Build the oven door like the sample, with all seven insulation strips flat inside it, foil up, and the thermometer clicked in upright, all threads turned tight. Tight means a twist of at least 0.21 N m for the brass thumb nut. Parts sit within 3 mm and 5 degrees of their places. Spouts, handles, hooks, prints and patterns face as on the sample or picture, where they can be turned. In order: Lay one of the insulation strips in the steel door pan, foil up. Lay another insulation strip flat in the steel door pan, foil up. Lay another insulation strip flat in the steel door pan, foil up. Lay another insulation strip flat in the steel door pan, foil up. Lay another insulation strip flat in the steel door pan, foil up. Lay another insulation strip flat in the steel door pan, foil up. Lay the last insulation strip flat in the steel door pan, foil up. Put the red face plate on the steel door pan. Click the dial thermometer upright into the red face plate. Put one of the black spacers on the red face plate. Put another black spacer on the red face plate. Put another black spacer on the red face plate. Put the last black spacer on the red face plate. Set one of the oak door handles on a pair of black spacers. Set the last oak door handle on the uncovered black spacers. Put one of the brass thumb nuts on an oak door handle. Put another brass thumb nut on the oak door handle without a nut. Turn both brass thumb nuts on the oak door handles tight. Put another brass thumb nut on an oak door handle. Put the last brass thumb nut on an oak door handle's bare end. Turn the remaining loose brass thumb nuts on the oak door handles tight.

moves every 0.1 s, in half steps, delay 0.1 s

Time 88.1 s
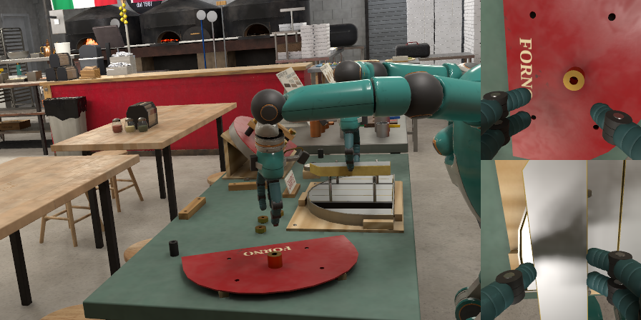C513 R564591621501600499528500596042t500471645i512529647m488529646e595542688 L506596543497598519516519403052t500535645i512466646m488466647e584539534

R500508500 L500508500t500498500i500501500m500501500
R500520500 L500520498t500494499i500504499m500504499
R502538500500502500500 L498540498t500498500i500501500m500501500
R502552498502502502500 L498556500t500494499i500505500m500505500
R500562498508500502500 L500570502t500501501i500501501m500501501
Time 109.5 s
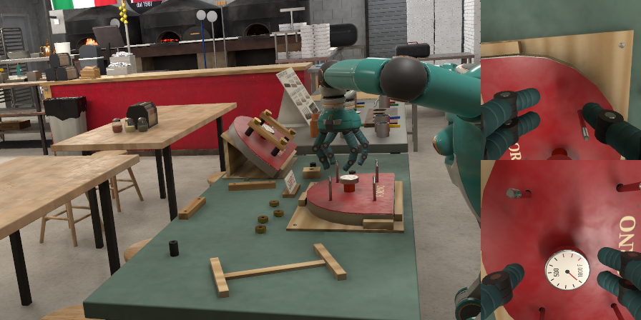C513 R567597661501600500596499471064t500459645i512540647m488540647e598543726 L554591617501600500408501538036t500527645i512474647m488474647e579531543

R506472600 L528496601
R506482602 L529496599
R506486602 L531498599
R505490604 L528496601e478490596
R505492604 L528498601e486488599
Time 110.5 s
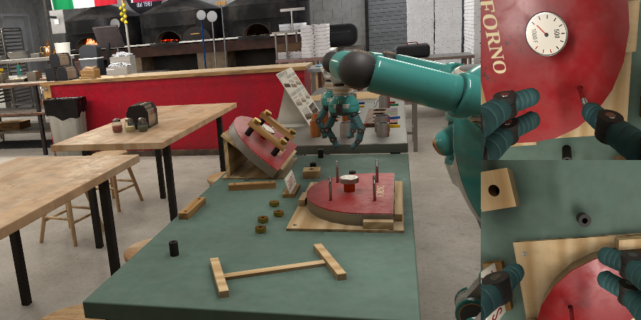C513 R570590718501600500596499471064t500459645i512540647m488540647e625541763 L570590672501600500408501538036t500527645i512474647m488474647e566529594

R505502604e556496533 L528504601
R505500604e549500528 L529506599
R505504606 L529508599
R503504605502500502500 L529512599
R504502601 L527516596
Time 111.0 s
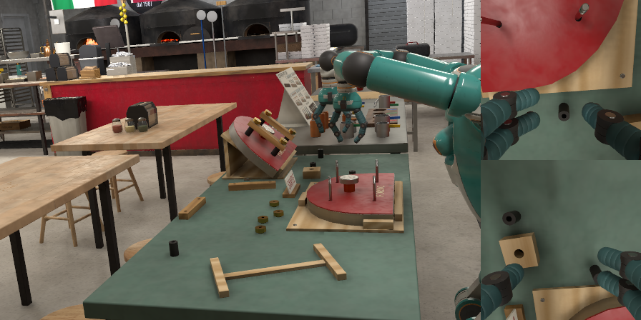C513 R572590747501600500596499471064t500459645i512540647m488540647e639541772 L578592700500600500408501538036t500527645i512474647m488474647e573531622

R505504587 L525524581
R504504571 L519528562
R501502549 L509526535
R500500529 L503522515
R499500512 L501512504500500500500
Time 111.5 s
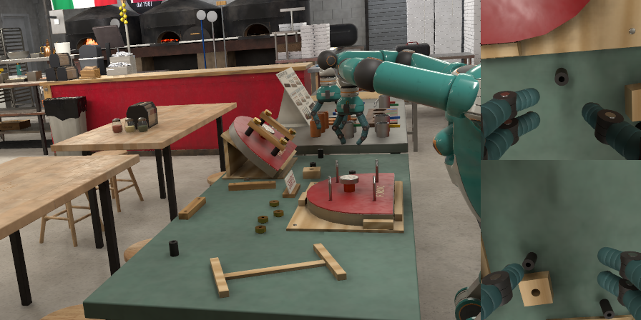C513 R573591767500600500596500471064t500459645i512540647m488540647e646541775 L583598716500600500408500538036t500527645i512474647m488474647e584538641

hold
hold
hold
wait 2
L498500502
R498502500
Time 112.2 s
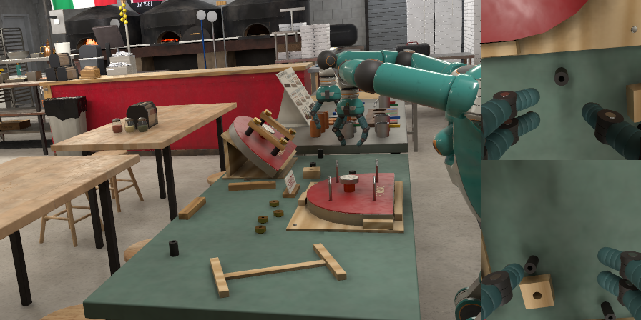C513 R573591767500600500596500471064t500459645i512540647m488540647e646542775 L583599717500600500408500538036t500527645i512474647m488474647e584538641

hold
hold
hold
L500510500
L500522500
L500540498
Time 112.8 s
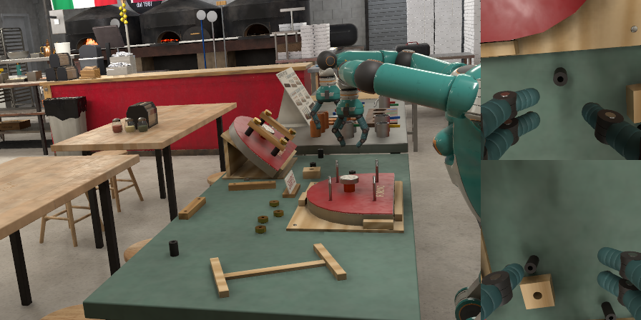C513 R573591767500600500596500471064t500459645i512540647m488540647e646542775 L583600717500600500408500538036t500527645i512474647m488474647e584538641

L500556498
L500572500
L502580500
L502574498
L500558500
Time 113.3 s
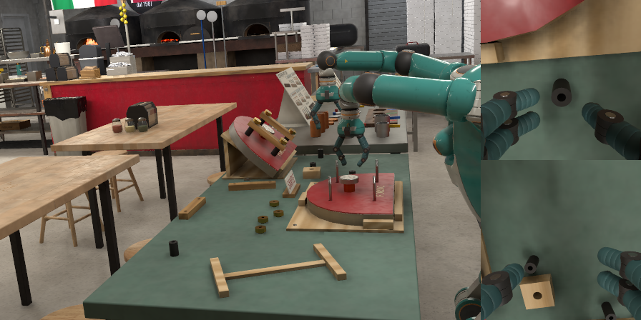C513 R573591767500600500596500471064t500459645i512540647m488540647e646542775 L583618716500600500408500538036t500527645i512474647m488474647e583547642

L500538500
L500524500
L498512500
hold
hold
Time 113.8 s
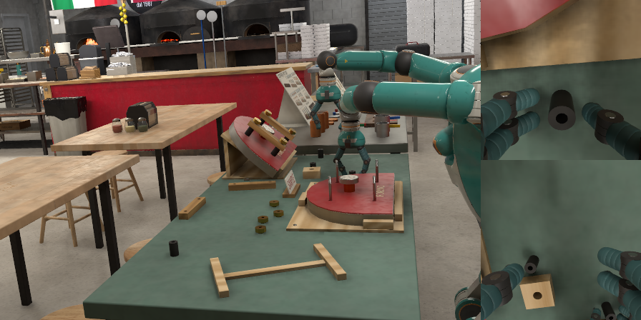C513 R573591767500600500596500471064t500459645i512540647m488540647e646542775 L583626716500600500408500538036t500527645i512474647m488474647e583553642

hold
Rt500508501i500492500m500492500 Lt500495500i500505500m500505500
Rt500512501i500488500m500488500
Rt500512500i500488500m500488500 Lt500495500i500505500m500505500
Rt500504499i500497499m500497499 Lt500495500i500505500m500505500
Rt500511497i500491498m500491498 Lt500495500i500505500m500505500
Rt500503499i500497499m500497499 Lt500495500i500505500m500505500
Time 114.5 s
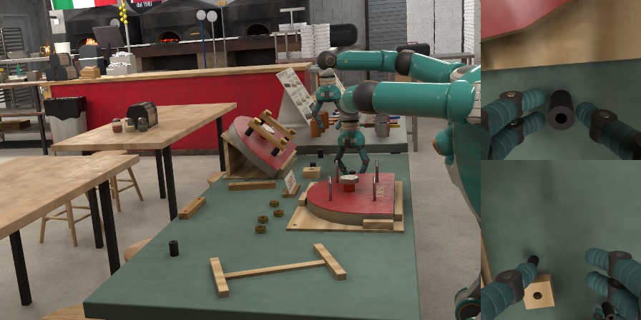C513 R573591767500600500596500471041t500470645i512529647m488529647e646542775 L583625716500600500408500538025t500521645i512479647m488480647e583553642

Rt500510498i500492499m500492499 Lt500495500i500505500m500505500
Rt500497502i500501501m500501501 Lt500495500i500505500m500505500
Lt500495500i500505500m500505500
Lt500499500i500501500m500501500
Rt500498500 Lt500492496i500506497m500506497
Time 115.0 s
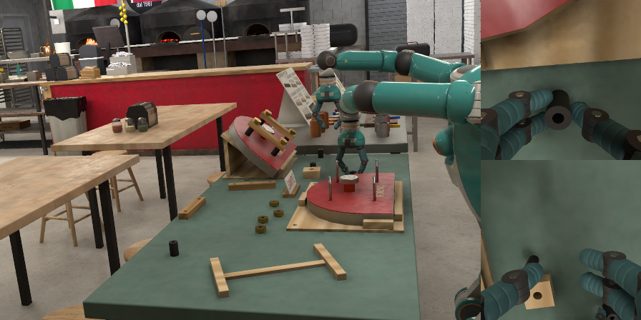C513 R573591767500600500596500471033t500475645i512525646m488525646e646542775 L583625716500600500408500538013t500516646i512485647m488485647e583553642

Lt500484492i500512494m500512494
Lt500479489i500516492m500517492
Li500515493m500516493
R500500502 L502494500i500515494
R501500506 L502484500t500481491
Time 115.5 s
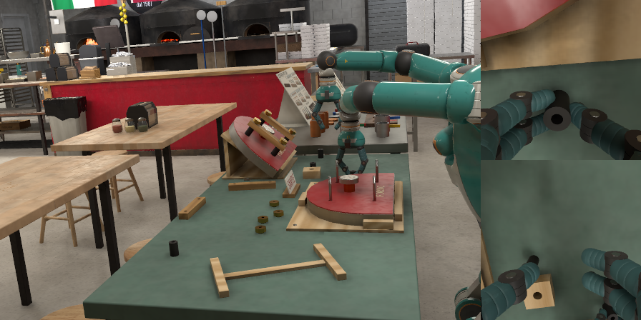C513 R573591767500600500596500471036t500473645i512526647m488526646e646542775 L583626716500600500408500538010t500513644i512487646m488487646e583553642

R499502514 L499466494
R499504524 L500446484
R496506534 L500432465
R496508544 L497428440
R496510554 L496434419500500500500
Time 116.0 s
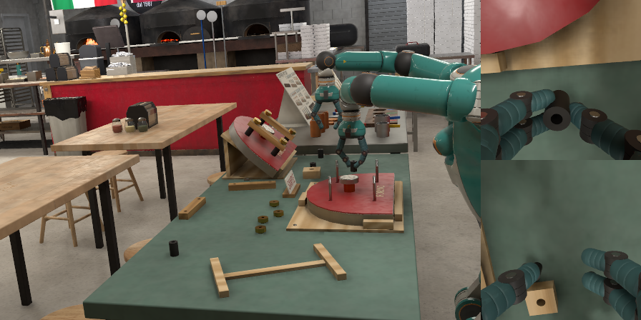C513 R572592772500600500596500471036t500473645i512526647m488526646e646542775 L583615713500600500408500538010t500513644i512487646m488487646e580545638

R496512563 L497444407
R495512569500500500500 L496454401e462456405
R494512570 L495462396e469460403
R494510570 L495468394
R494512570 L498472393
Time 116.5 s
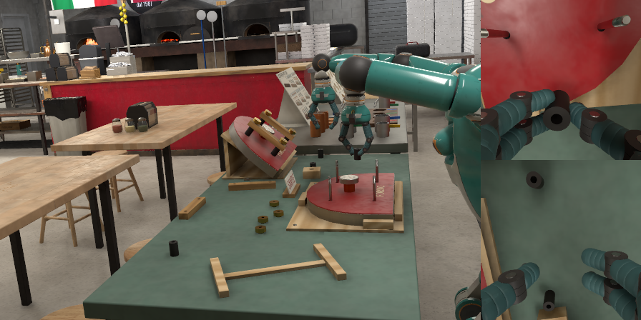C513 R571595789500600499596500471036t500473645i512526647m488526646e643544774 L582600688499600500408499538010t500513644i512487646m488487646e569532614

R493510566 L496474392
R494508560 L495476394
R495506550 L495480394
R497506540 L496480392
R498504528 L496482392e517488387
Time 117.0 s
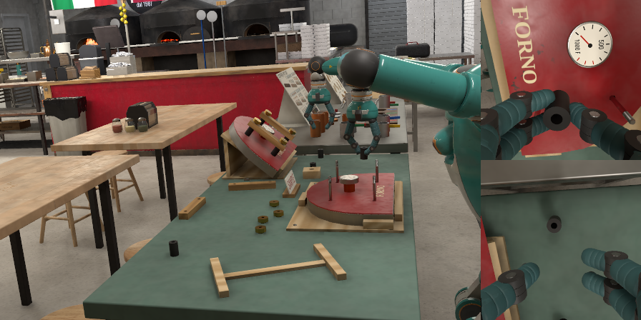C513 R570598807500600498596499471036t500473645i512526647m488526646e633547769 L581593656500600500408500538010t500513644i512487646m488487646e567527579

R498502518 L496484392e527488389
R500500510 L496484401
L497484415
L498492436
L499494459
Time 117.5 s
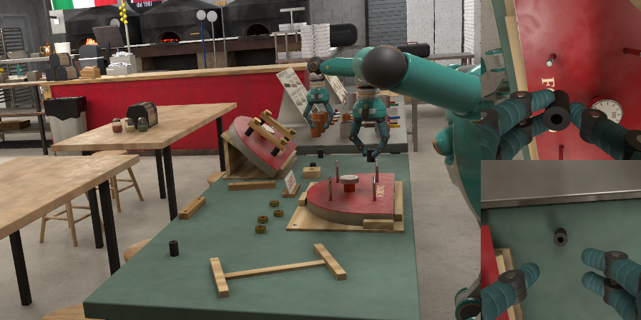C513 R570599810500600499596500471036t500473645i512526647m488526646e630548768 L580589632500600501408500538010t500513644i512487646m488487646e573526556

L499496477
hold
hold
hold
R500508500 L500508500498500498500
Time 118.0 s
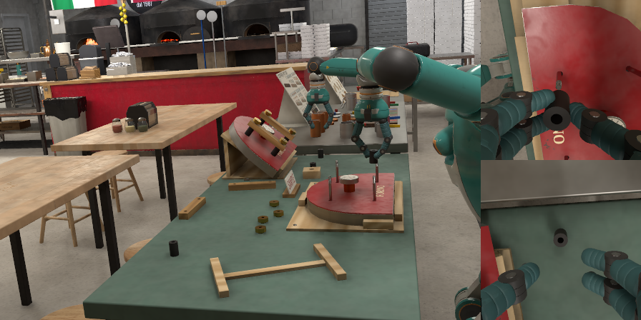C513 R570599810500600499596500471036t500473645i512526647m488526646e630548768 L580588625501600500408501538010t500513644i512487646m488487646e576526550

R498520500 L498516500
R498540500 L498526500499500496500
R498556500 L498532500497500493500
R500570500 L498532502
R500578500 L500524502
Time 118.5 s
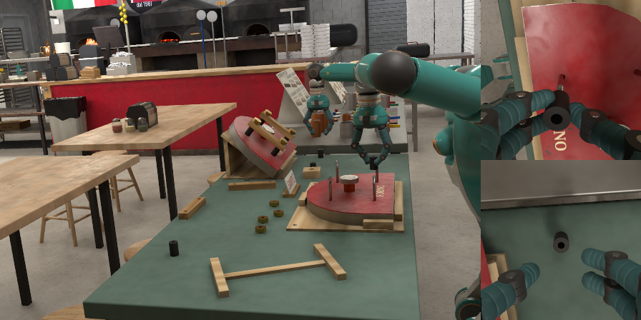C513 R569608810500600499596499471036t500473645i512526647m488526646e631553769 L580594625505600498408505538010t500513644i512487646m488487646e574530551

R500572500 L502518500
R500556500 L500514500
R500538500 L500512500
R500524500 L500510500
R500512500
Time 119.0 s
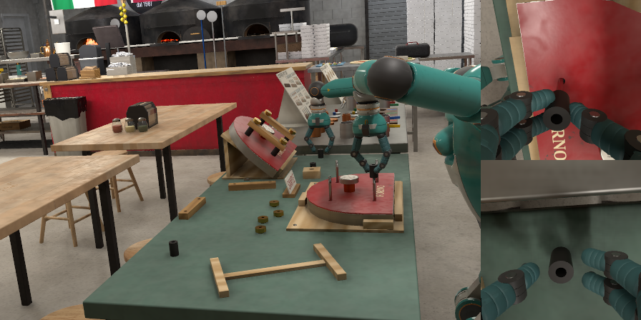C513 R569623810500600499596499471036t500473645i512526647m488526646e631559769 L580598625505600498408505538010t500513644i512487646m488487646e574531551

hold
hold
hold
hold
Rt500504500i500496500m500496500 L500506498
Rt500505500i500495500m500495500 L500516498
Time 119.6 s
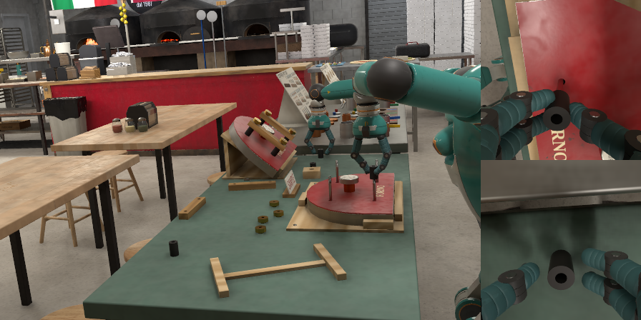C513 R569625810500600499596500471036t500473645i512526647m488526646e631560769 L580599625505600498408505538010t500513644i512487646m488487646e573532551

Ri500495500 L500528500e496508501
Rt500505500i500495500m500495500 L500538500e495510503
Rt500505500i500495500m500495500 L500544500
Rt500505500i500495500m500495500 L500544500502500500500
Rt500505500i500495500m500495500 L500538498
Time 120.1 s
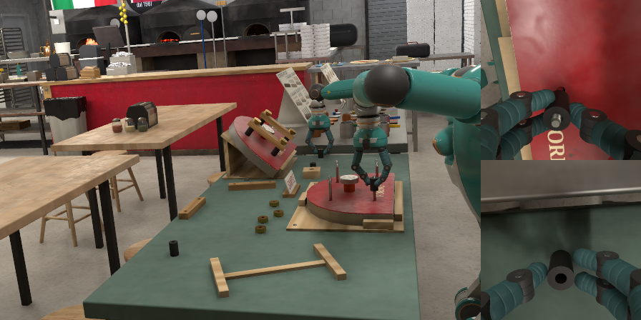C513 R569625810500600499596500471019t500481645i512518647m488518646e631560769 L580610625505600499408505538010t500513644i512487646m488487646e572536552

Rt500505500i500495500m500495500 L500530498
Rt500505500i500495500m500495500 L500522500
Rt500499500i500495500m500495500 L500514500
Rt500507497i500494498m500495498 L500506500
Rt500516493i500489495m500489495
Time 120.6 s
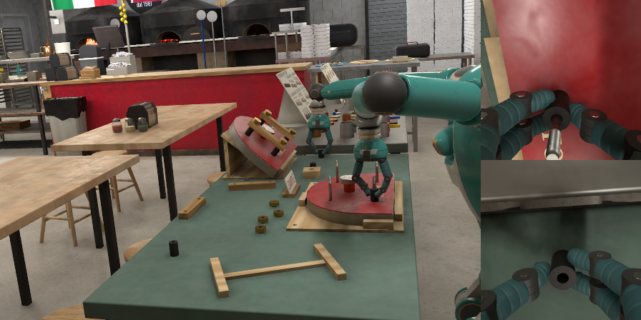C513 R570625810500600499596500471013t500483646i512513647m488514647e631560769 L580615625504600499408504538010t500513644i512487646m488487646e571539552

Rt500523489i500486493m500486493
Rt500521490
Rt500521490i500485493m500485493 Lt500486494i500511496m500513495
Rm500484493 Lt500495499i500504499m500504499
Ri500484493 L500498500t500501500i500499500m500499500
Lt500502500i500498500m500498500
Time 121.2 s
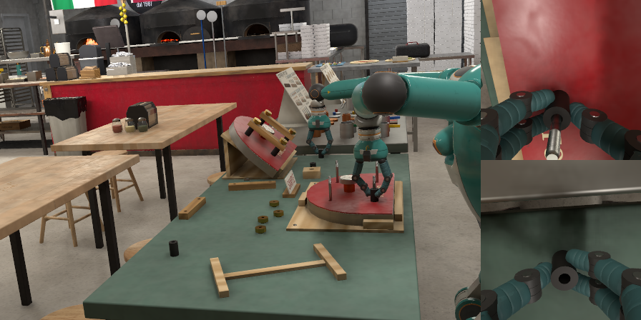C513 R569625810500600499596500471009t500486645i512512646m488513646e631560769 L580615625504600499408504538011t500514645i512486646m488486646e571539552

R500498500 L498498500t500503499i500497499m500497499
R500490500 L500492500t500504500i500496500m500496500
R500478498 L500482500t500508500i500492500m500492500
R503458488 L500464500
R506444475 L500444498
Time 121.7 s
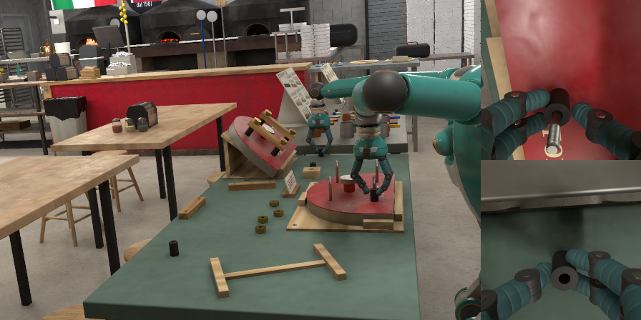C513 R570623810500600499596499471009t500486645i512512646m488513646e631559769 L580613625504600499408504538022t500520645i512481646m488481646e571538552

R513438450 L500422498
R521442427e564454527 L499412496e523456491
R526450412498500500500 L486414480
R526460405 L470422462
R525466401 L456446443500500502500
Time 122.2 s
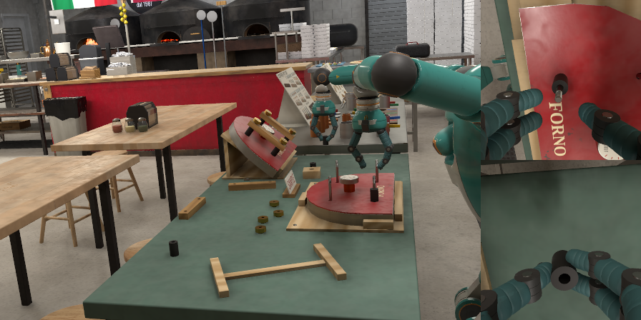C513 R574606793500600500596500471009t500486645i512512646m488513646e648547776 L577590622504600499408504538031t500524645i512476646m488476646e578528546

R525470399 L444468430
R527472399 L438488422
R525474399 L436496422
R525478399 L438502422
R525482399 L438506422
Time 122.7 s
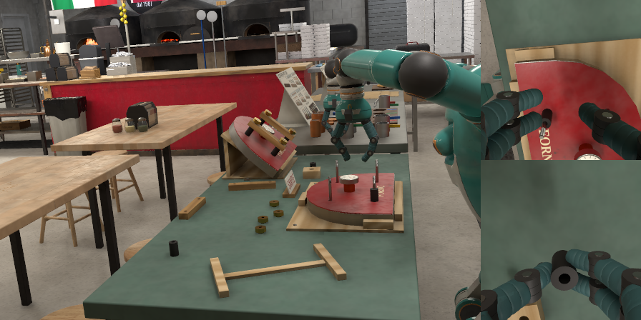C513 R580599769500600500596500471009t500486645i512512646m488513646e654543778 L563584605504600500408503538031t500524645i512476646m488476646e587529534

R527482399 L438510422499500504500e531504470
R527482399 L438512422
R525482399e479488493 L438514422
R525484399e473488492 L438516422
R525486399e466492488 L438518422
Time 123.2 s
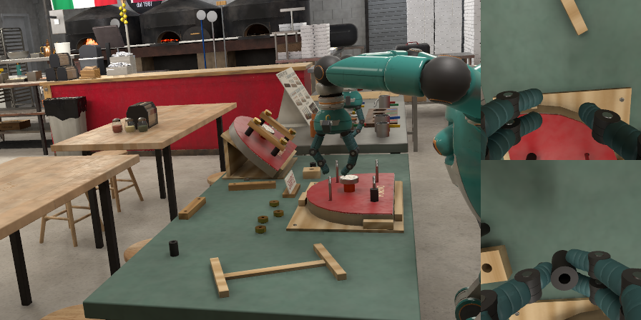C513 R587594741500600500596501471009t500486645i512512646m488513646e652541777 L546587584502600500408502538031t500524645i512476646m488476646e595532526

R527488399e456496484 L440520423500500502500
R527484399e451496481 L438516422
R527486401e446490475 L437518424
R525488401 L437522424500500502500
R525490399 L439522425
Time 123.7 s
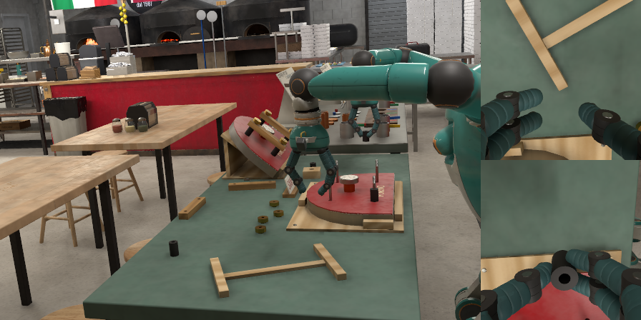C513 R595590711499600500596501471009t500486645i512512646m488513646e637538770 L528592560502600500408501538031t500524645i512476646m488476646e594535526

R525488401 L439520425
R526490405 L443520427
R523490417 L449518437500500502500
R518492430500500500500 L458514449
R511496451 L473510467
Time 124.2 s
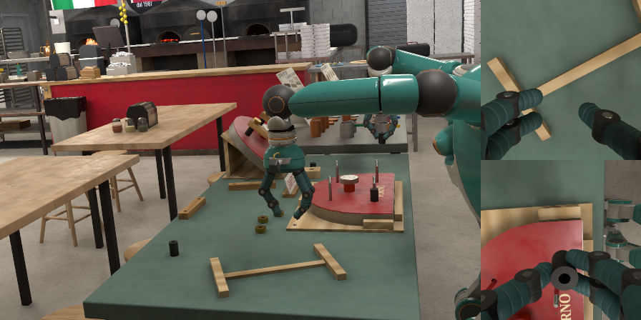C513 R601588687499600500596500471009t500486645i512512646m488513646e622536759 L514597542501600501408501538031t500524645i512476646m488476646e588538530

R506498473 L484506480
R503498488 L492502492
hold
hold
hold
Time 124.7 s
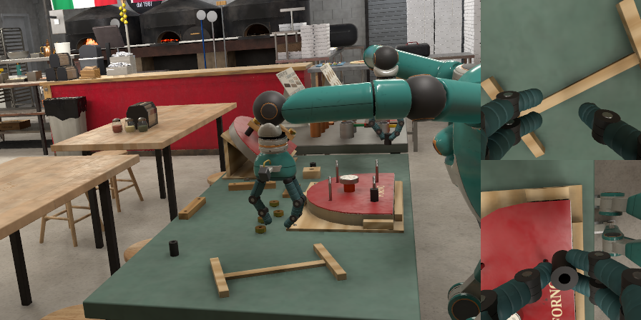C513 R602587680499600500596500471009t500486645i512512646m488513646e616534753 L509599537500600500408500538031t500524645i512476646m488476646e585540532

Rt500519491
B501503496
B502508490
B504514483
B506519477
L498502498 B507523470
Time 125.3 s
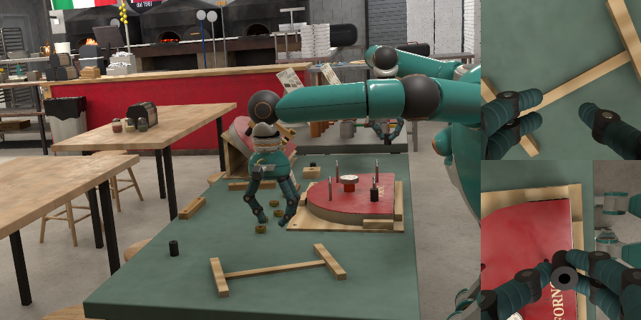C513 R602587679499600500595500467009t500486645i512512646m488513646e619534751 L504599540500600500409500542031t500524645i512476646m488476646e577540532

B509527465
B510531461
B511533458
B511535455
B512536454
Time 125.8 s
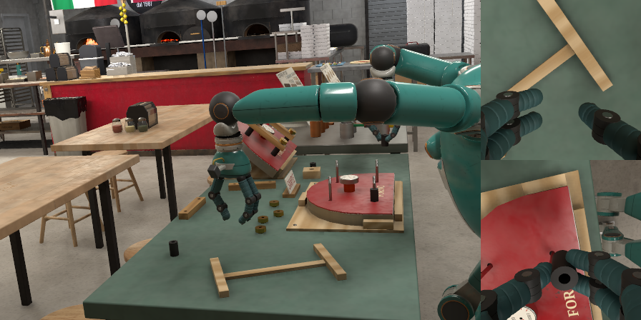C513 R598587675499600500589500454009t500486645i512512646m488513646e626534744 L481599552500600500416500554031t500524645i512476646m488476646e552540534

B512536454
R500500500 B511534455
B511533457
B510530461
B509527466
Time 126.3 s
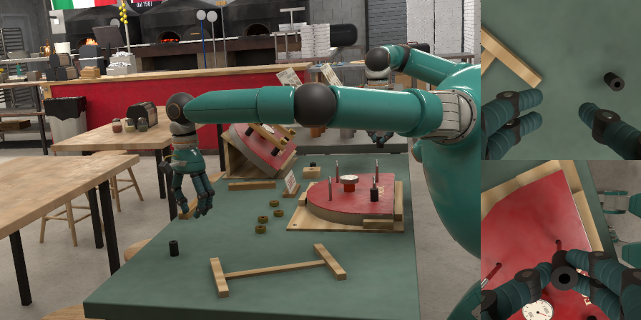C513 R594587672499600500580500440009t500486645i512512646m488513646e632534735 L458599570500600500426500568031t500524645i512476646m488476646e524540540

B507523471
B505518476
B504513483
B503508490
hold
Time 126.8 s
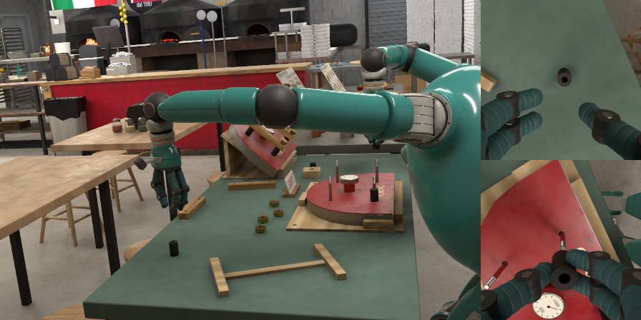C513 R591587670499600500574500433009t500486645i512512646m488513646e635534731 L447599581501600500433500574031t500524645i512476646m488476646e513540544

hold
hold
hold
hold
R498506500 L498510500t500503500i500498500m500498500
